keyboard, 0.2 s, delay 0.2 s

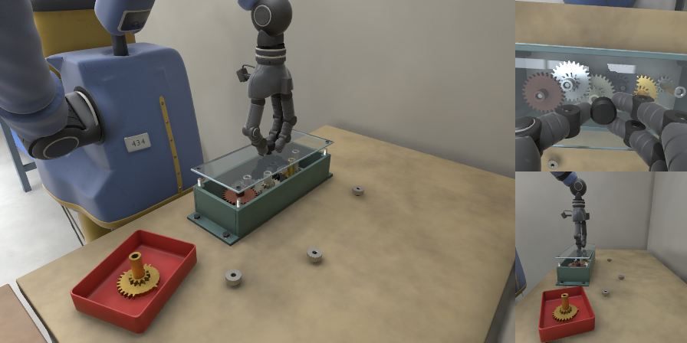R 27 325 719, 0 100 -1, 67 1 74, 17, tips 0 -21 175, 15 21 178, -15 17 177. Base. Camera 1283, 0 48 88, 100 0 0

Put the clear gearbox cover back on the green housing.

> a1 x15
